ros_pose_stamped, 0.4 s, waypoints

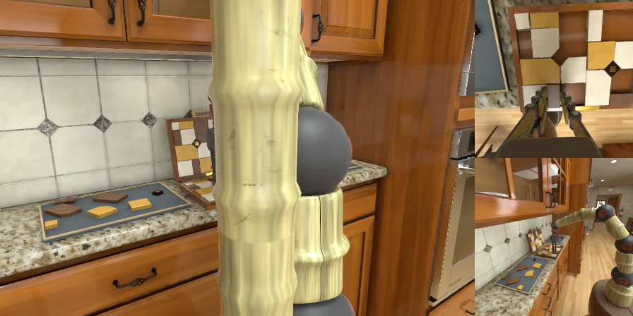R 478 -355 45, 0 0 -100, -34 -94 0, 26. Base. Camera -121 322 351, 61 -76 -23, -78 -63 -2
pose: {position: {x: 0.4782, y: -0.3549, z: 0.0455}, orientation: {x: 0.985, y: -0.171, z: 0.002, w: 0.002}}
gripper: {position: 0.0260}
base: {forward: 0.0000, left: 0.0000, turn_left: 0.000}

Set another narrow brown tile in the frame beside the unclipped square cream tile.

pose: {position: {x: 0.4789, y: -0.3550, z: 0.0457}, orientation: {x: 0.985, y: -0.171, z: 0.002, w: 0.002}}
gripper: {position: 0.0412}
base: {forward: 0.0000, left: 0.0001, turn_left: 0.000}
